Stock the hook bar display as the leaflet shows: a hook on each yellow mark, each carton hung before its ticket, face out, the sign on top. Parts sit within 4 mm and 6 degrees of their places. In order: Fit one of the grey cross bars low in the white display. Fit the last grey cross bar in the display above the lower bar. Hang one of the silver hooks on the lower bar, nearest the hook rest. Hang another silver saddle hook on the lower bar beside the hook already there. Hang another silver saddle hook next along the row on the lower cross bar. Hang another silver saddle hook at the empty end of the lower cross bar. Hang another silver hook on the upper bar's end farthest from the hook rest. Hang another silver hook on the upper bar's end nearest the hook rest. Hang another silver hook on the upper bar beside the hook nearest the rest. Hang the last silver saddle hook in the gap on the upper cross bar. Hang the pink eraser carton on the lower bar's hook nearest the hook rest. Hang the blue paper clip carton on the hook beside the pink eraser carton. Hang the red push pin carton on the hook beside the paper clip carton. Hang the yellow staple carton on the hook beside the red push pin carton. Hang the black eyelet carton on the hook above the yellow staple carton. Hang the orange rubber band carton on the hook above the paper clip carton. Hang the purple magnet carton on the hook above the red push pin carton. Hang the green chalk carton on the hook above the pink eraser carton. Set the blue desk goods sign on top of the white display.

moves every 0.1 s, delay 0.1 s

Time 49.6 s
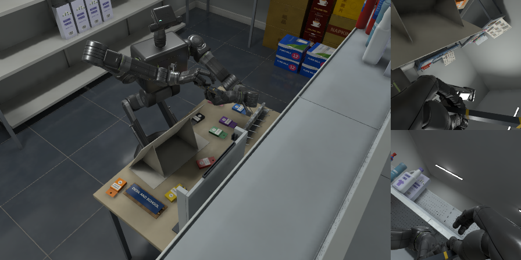C544 R515711543582555482554416491017t517548621i521582626m504577625r491533567l481534561e394670544 L516711533437423489577437500002t509462623i526450625m509441626r490457556l478458551e552762610

Rt505516492i502487499m500487496
Rt506525484i501486497m501487495
Rt504523483i499486497m501488494 Lt516469485i495514493m498522487
Rt502515488i499488497m501488494 Lm499519489
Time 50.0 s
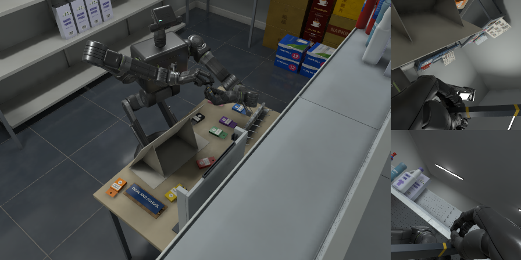C544 R515711543582555482554416491000t521561614i523568625m504562621r491533567l481534561e394670543 L516711533437423489577437500003t511463624i525446626m506443626r490457556l478458551e552762610

Ri499488497m500488493 Li495519491
Ri499487497m500489493 Lm498519488
Rm501489493 Lm496521488
Rt501511491m501489493
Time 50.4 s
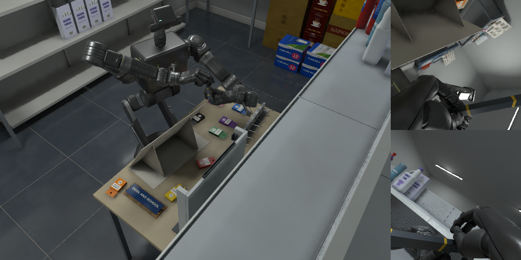C544 R515711543582554482554416491000t521565611i523569625m504554618r491533567l481534561e394670543 L515711533437423489577437499004t513463624i519445626m507443626r490457556l478458551e552762610

Rm501490493 Li501520491m499519489
Lm498520488
Lm497522487
Rm499493495 Li498517492m497523486
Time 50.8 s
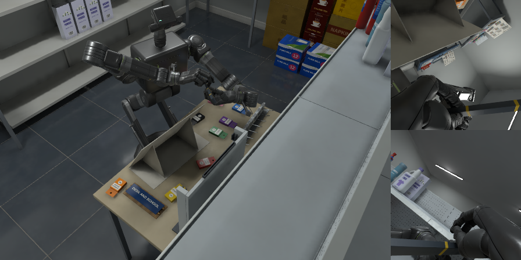C544 R515711543582555482554416491000t521566611i523569625m506550615r491533567l481534561e394670543 L515711533437423489577437500004t512463624i522446626m508442626r490457556l478458551e552762610

Lt514469485m498522487
Li495515493
Lt515468484i492511495
hold
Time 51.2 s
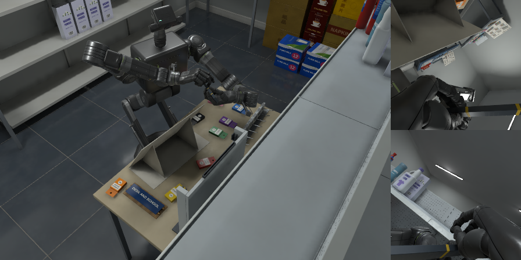C544 R515711543582555482554416491000t521566611i523569625m503549614r491533567l481534561e394670543 L515711533437423489577437500003t512462624i528448625m506441626r490457556l478458551e552762610

Lt517469484i495515493
hold
Lt517470485i497517492m499524486
Li499519491
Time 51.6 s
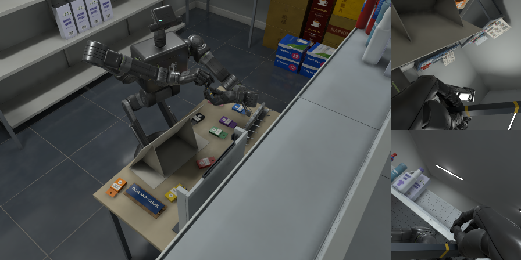C544 R515711543582555482554416491000t521566611i523569625m503549614r491533567l481534561e394670543 L515711533437423489577437500004t512461623i521445626m506441626r490457556l478458551e552762610

hold
Li494516493m499523486
hold
Lt516470485i497518492
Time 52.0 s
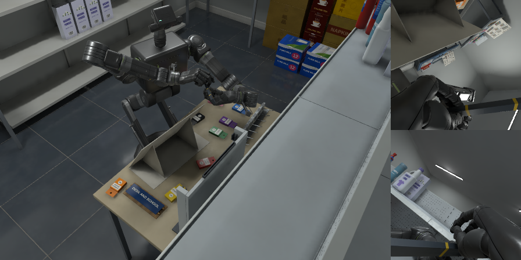C544 R515711543582554482554416491000t521566611i523569625m503549615r491533567l481534561e394670543 L515711533437423489577436500004t513462624i523445626m505441626r490457556l478458551e552762610

hold
Lm498524485
Rt500505496i498493500m503490492
Rt499499501i499487497 Li499520491m498524486
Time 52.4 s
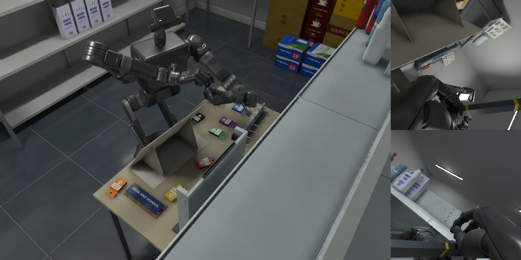C544 R515711543582554482554416491000t521566611i523569625m503549615r491533567l481534561e394670543 L515711533437423489577437500004t513462624i520444626m507441626r490457556l478458551e552762610

Rt499497502
Rt499497502i500486497m502490492
Ri499487496m502490492 Li496517492
Ri499487496
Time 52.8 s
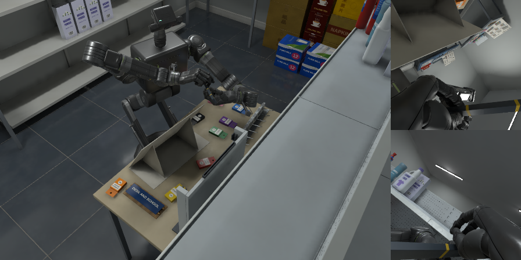C544 R515711543582554482554416491000t520562613i523566626m504548614r491533567l481534561e394670543 L515711533437423489577436500004t514462624i524446626m507441626r490457556l478458551e552762610

Ri498487496m501490491
Ri499487496
Li498519491m498524485
Rm500490492
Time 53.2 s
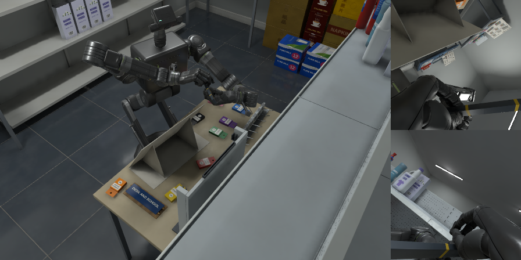C544 R515711543582554482554416491000t520561614i522565626m505547613r491533567l481534561e394670543 L515711533437423489577436500004t513462624i522445626m507441626r490457556l478458551e552762610

hold
Ri498487496
hold
Rm500490492
hold
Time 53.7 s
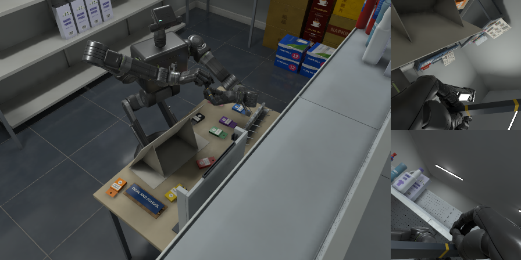C544 R516711543582554482554416491000t520560614i522565626m505547613r491533567l481534561e394670543 L515711533437423489577436500004t513462624i519444626m506441626r490457556l478458551e552762610

Rm501490492
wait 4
Rm501490492
hold
hold
Rt497487508i499508500m499511507 Lt515471486i500520491m499523486
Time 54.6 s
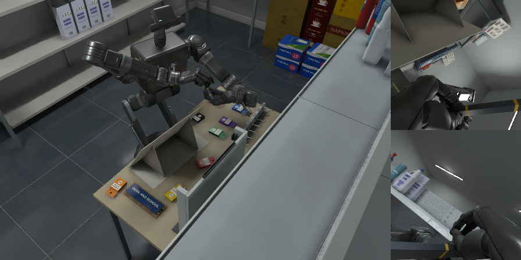C544 R516711543582554482554416491000t520560614i522565626m505546613r491533567l481534561e394670543 L515711533437423489577436500004t513462624i519444626m506441626r490457556l478458551e552762610

Rm499510506
Ri499508500m499511506 Li499518492
Rt497487505i500509500m498510503 Li494512495m500521488
Rt496483505i500509500m498509502 Li492509497m500519489
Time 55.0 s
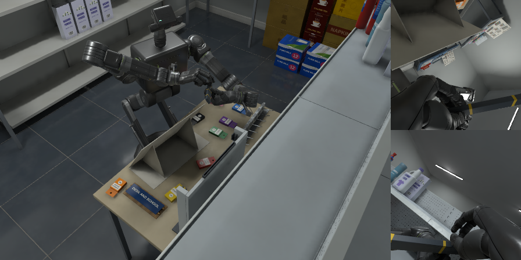C544 R515711543582554482554416491000t518553620i521572626m504557620r491533567l481534561e394670543 L516711533437423489577437500004t518464624i530447625m505443625r490457556l478458551e552762610

Rt494478506m499509501
Rt493476505m500508500 Lt508470486i494515494m499521488
Rt493475505m500509501 Lt506473487i495519492m498523487
Rm500509501
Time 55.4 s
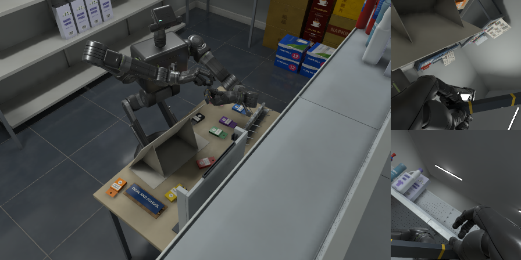C544 R515710543582554481553416491013t516546622i521581626m502568622r491533567l481534561e394670544 L516712533437423489577437500004t520460624i526442627m507440626r489457556l478458551e552762610

Rt494482504m500506500
Rt496487504 Lt506473487i493516493
Rt497489503
hold
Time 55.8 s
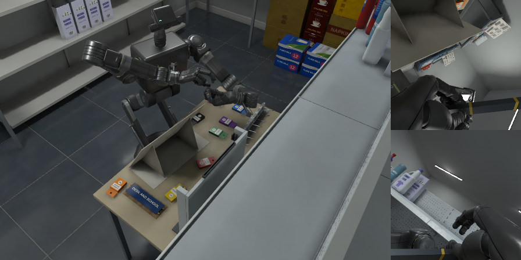C544 R515710543582554481553416491022t515542623i521581626m502577622r491533567l481534561e394670544 L516712533437423489577436500004t519461624i528444627m506440626r489457556l478458551e552762610

R496498501t498488503 Lt505473487i494518492
R489489502e486495511
R484480502t498488503e478492519
R482477503e475495517
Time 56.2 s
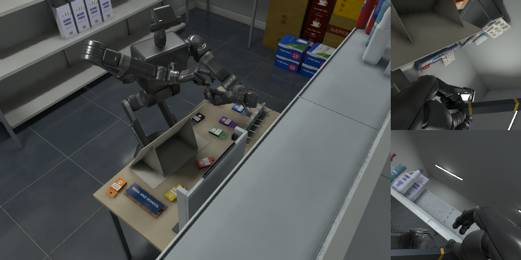C544 R514709543582554482554416491023t517541624i521581626m502577622r491533567l481534561e391669545 L516711533437423489577437500004t518461624i526444626m506439626r489457556l478458551e552762610

R486482502500499500500t497493502e480500510
Rt497497501m501500502e490501503 Lt503471487m499517490
Rt497499500 Lt497469486i495519492m500508495
Rm501500503
